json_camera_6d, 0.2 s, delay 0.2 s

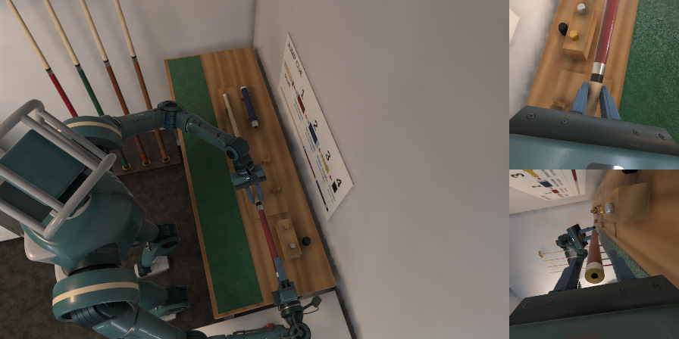R 72 299 1106, -26 -81 53, 3 54 84, 55. L 9 102 1233, 31 81 51, -94 33 4, 21. Base. Camera 1217, 5 -47 -88
{"right": {"position": [0.072, 0.299, 1.106], "rotation": [0.966, -0.234, 0.111, 0.034, 0.541, 0.840], "gripper": 0.055}, "left": {"position": [0.009, 0.102, 1.233], "rotation": [0.139, 0.490, -0.860, -0.942, 0.333, 0.038], "gripper": 0.021}, "base": [0.000, 0.000, 0.000]}

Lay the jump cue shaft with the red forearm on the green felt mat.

{"right": {"position": [0.073, 0.299, 1.105], "rotation": [0.555, -0.572, -0.604, 0.792, 0.140, 0.595], "gripper": 0.055}, "left": {"position": [0.009, 0.101, 1.233], "rotation": [0.138, 0.488, -0.862, -0.942, 0.334, 0.039], "gripper": 0.000}, "base": [0.000, 0.000, 0.000]}
